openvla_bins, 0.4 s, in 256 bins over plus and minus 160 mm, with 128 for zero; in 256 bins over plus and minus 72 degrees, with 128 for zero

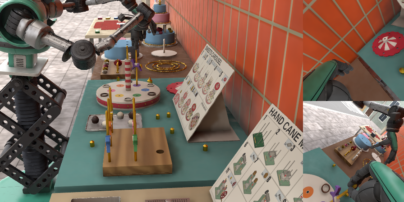R -74 -255 1687, -3 88 48, -28 -47 84, 0, tips 16 43 122, 21 56 126, 6 59 126, -10 40 66, -21 39 60. L -44 -371 1942, 0 93 37, -100 -4 8, 96, tips 15 12 123, 21 -106 124, 4 -106 125, -13 -107 122, -28 -104 102. Base. Camera 573, -1 -93 -37

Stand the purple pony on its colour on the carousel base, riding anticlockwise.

128 129 129 128 128 128 0 128 128 128 128 128 128 128 128 128 128 128 128 128 128 128 128 128 128 128 128 128 255 128 128 128 128 128 128 128 128 128 128 128 128 128 128 128 128 128 128
